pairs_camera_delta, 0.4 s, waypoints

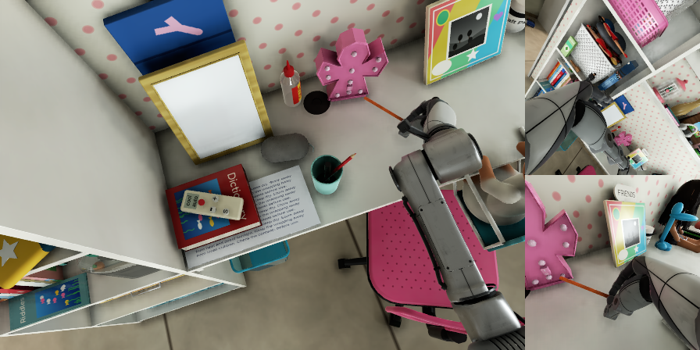R 332 -119 858, -23 5 97, 60 -78 18, 0, tips 18 43 122, 20 58 123, 7 47 78, -11 43 69. L -195 303 154, 62 -71 34, 74 40 -54, 104, tips 9 10 133, 25 -112 135, 7 -113 135, -11 -113 131. Camera 1618, -14 -32 -94

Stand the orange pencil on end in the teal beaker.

R: position x=-3 y=-7 z=-19 rotation rx=-0.1 ry=+0.0 rz=+0.0 thumb thumb_x=+1 thumb_y=+10 thumb_z=-4 index index_x=+1 index_y=-9 index_z=-3 middle middle_x=+0 middle_y=+0 middle_z=-5 ring ring_x=+0 ring_y=+0 ring_z=-5 | L: position x=+0 y=+0 z=+0 rotation rx=+0.1 ry=+0.0 rz=+0.0
